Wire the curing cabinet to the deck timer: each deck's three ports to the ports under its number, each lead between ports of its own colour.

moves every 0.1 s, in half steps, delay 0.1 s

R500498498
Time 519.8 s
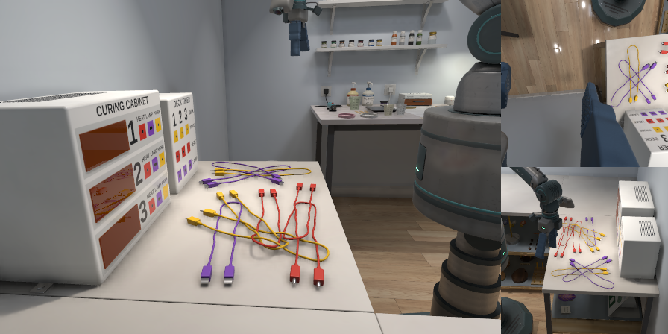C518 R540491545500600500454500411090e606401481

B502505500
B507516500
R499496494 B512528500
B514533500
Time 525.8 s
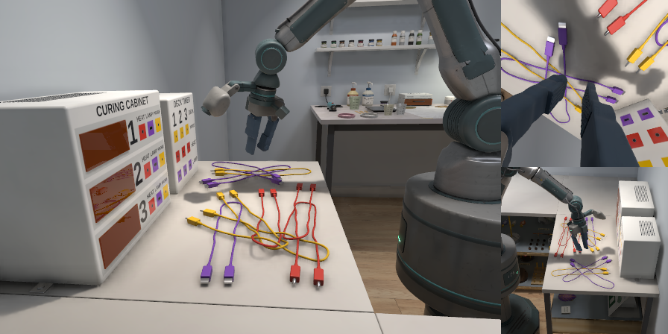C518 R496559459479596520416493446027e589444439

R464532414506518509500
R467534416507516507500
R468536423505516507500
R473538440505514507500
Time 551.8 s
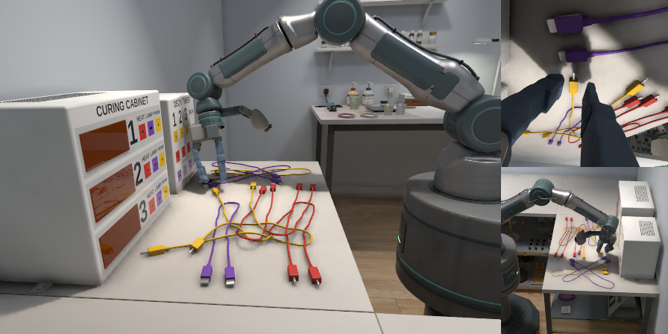C518 R478574449515592464598490514031e554476453

R500516488
R500514490
R500512490
R502512492
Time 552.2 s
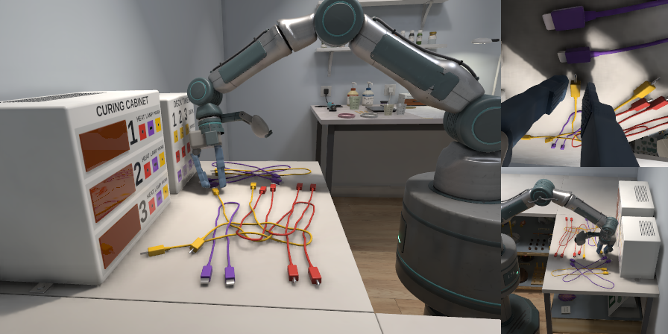C518 R477578446514592464599490512025e553477452

hold
hold
R502498498500500500475
hold
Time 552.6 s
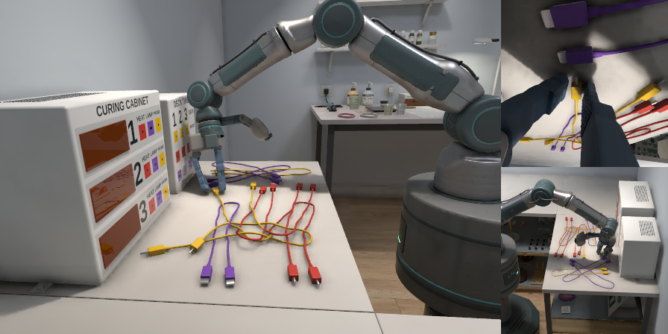C518 R477579446514592464599490512023e552477452

hold
hold
R502496500
R502490500
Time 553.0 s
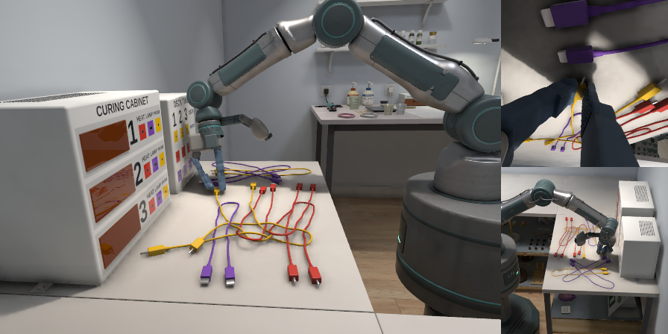C518 R477579446514592464599489512012e552477452

R502482500
R504470501
R504464503
R502474502
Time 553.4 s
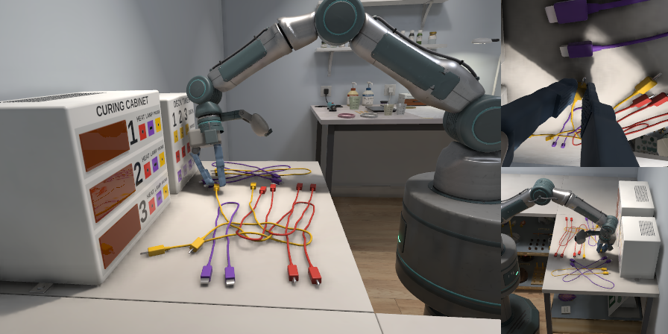C518 R477574446514592464599490512012e554475451

hold
hold
hold
R513488498500508500500
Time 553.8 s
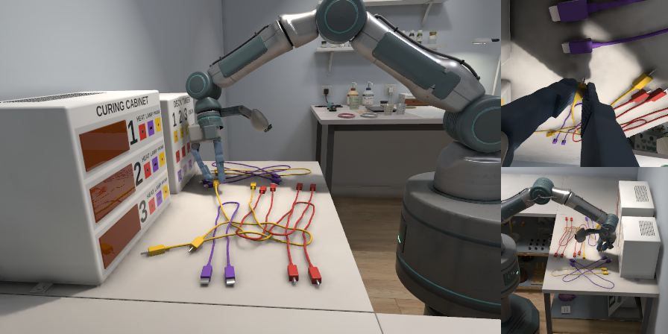C518 R477573446514592464599489512012e554475451

R525480495500516500500
R543482490500528500500
R558490487500540500500
R570494483500548500500
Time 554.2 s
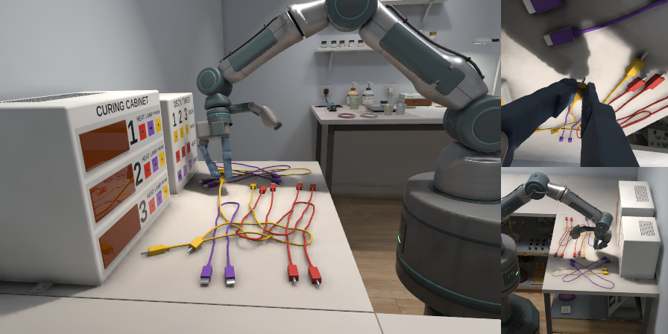C518 R485570444506592462599490491012e563464450

R579494482500554500500
R581498483500556500500
R583500483498554500500
R581502483498554498500
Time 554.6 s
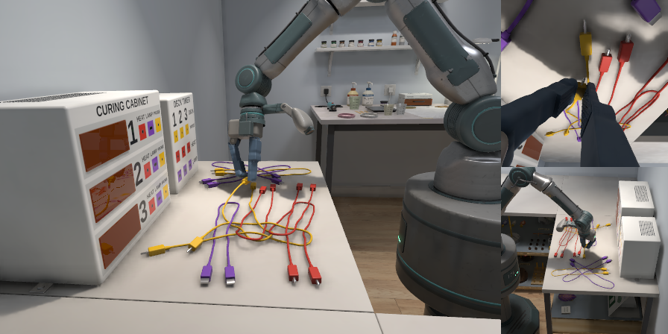C518 R501570440490592463588491453012e580450447

R579502482500554498500
R572506485500548498500
R563510488500540500500
R547518491500530500500
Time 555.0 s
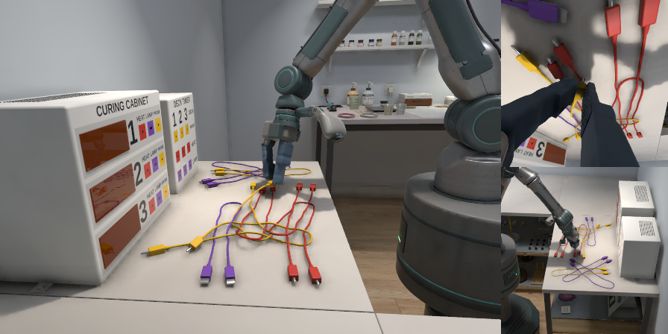C518 R516572436477592469565490424012e593442444

R534524494500522500500
R519526497498512498500
R508520500
R504510501500500500500
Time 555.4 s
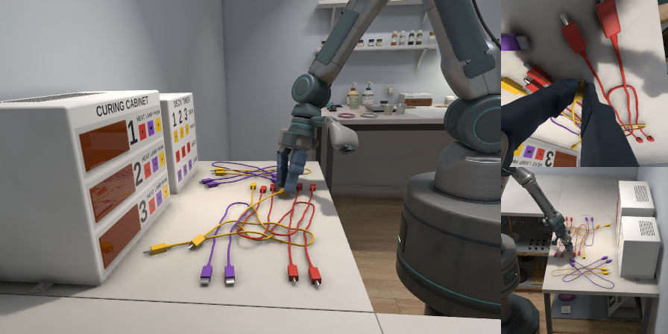C518 R521578436475592471556489418012e593442443

hold
hold
hold
hold
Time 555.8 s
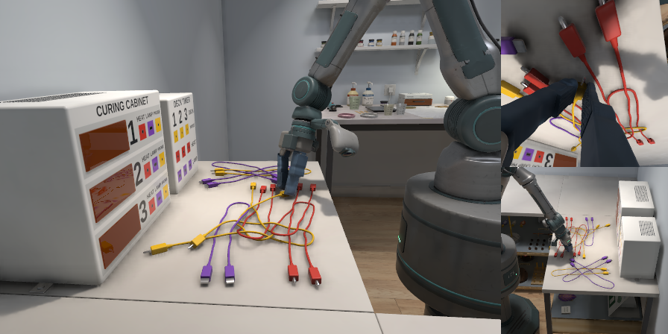C518 R521578436475592471556490418012e593442443

hold
R502498498500500500510
hold
R502498500
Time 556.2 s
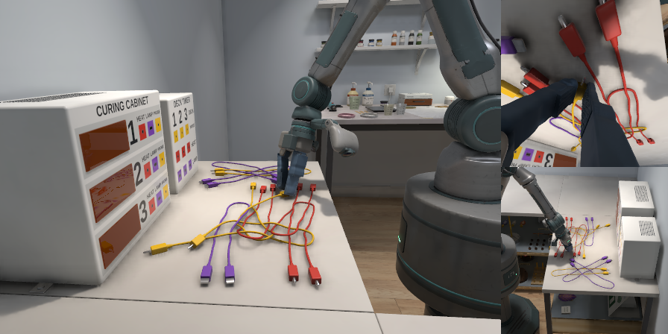C518 R521578435475592471556490418018e593442443

hold
R502494500
R503486496
R502474500
